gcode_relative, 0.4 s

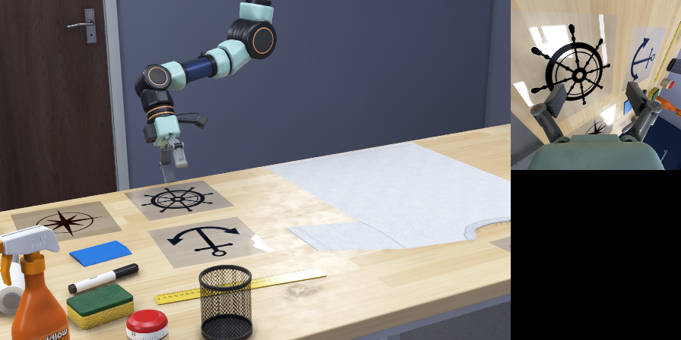R 359 209 919, 2 59 -81, 3 81 59, 96. Base. Camera 974 1856 1503, -42 -85 -31, -89 45 -2

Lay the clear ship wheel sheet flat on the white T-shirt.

G91 G1 X-0.6 Y-0.5 Z-9.1
